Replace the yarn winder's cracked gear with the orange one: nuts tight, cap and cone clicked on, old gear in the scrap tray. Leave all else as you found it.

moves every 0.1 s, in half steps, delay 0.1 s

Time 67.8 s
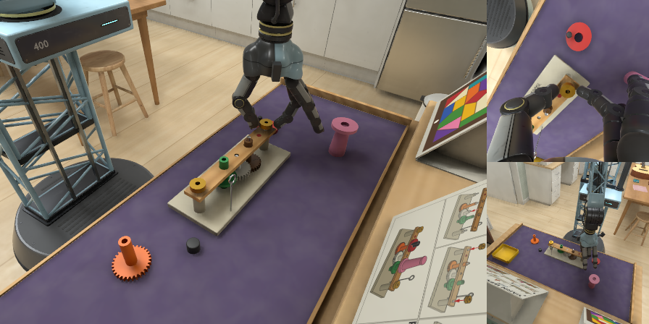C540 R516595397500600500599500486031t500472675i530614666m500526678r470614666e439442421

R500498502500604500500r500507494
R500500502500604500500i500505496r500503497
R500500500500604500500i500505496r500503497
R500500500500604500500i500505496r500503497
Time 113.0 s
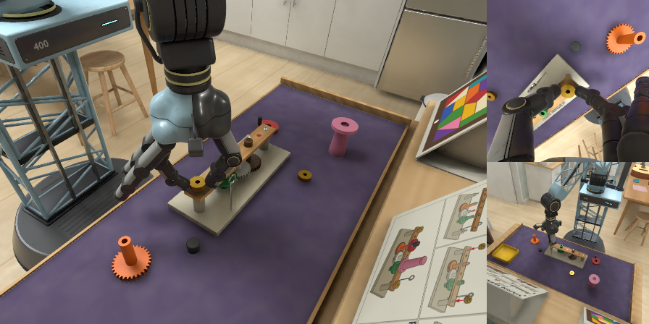C540 R484595350500600500401500486023t500476675i530616664m500522678r470615666e446446425

R502500502500450500500i500492505r500495504
R500500500500414500500i500492505r500494504
R500498500500396500500i500492505r500494504
R500498500500394500500i500492505r500496502e458486461
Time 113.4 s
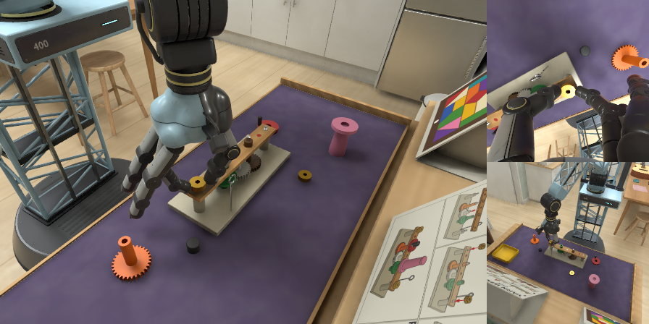C540 R484595350500600500420500440023t500476675i530607670m500522678r470607671e442444421

R500500500500396500500i500492505r500498501
R500500500500396500500i500494503r500498501
R500498500500396500500r500496502
R500498500500394500500
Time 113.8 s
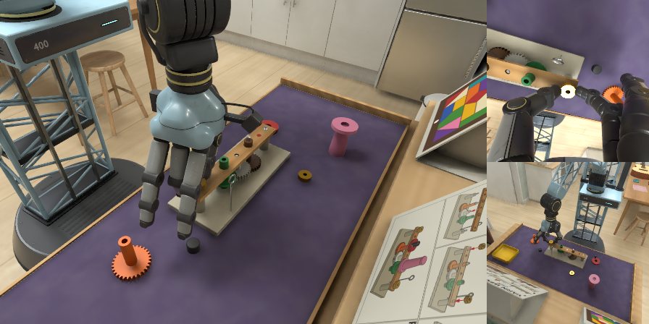C540 R484595350500600500473500404023t500476675i530599675m500522678r470604672e436443415

R500500500500396500500i500497501r500496502
R500500500500396500500i500497501r500496502
R500498500500396500500t500506498i500499501m500489496r500498501
R500498500500396500500t500501499i500502499m500497499r500501499
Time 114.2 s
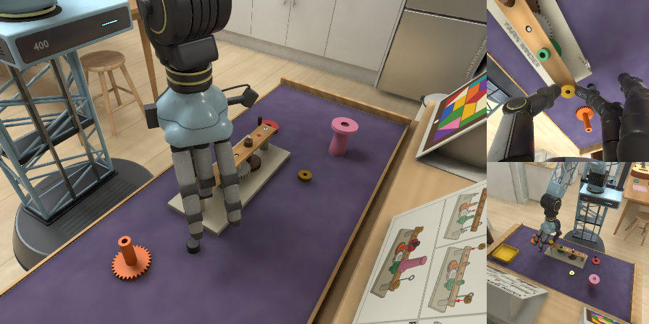C540 R484595350500600500547500411023t500476675i530596676m500522678r470599675e429442408

R500500500500410500500t500499500m500501500
R500500500500480500500r500502499
R500500500502556500500m500501500
R500500500502600498500t500499500m500501500
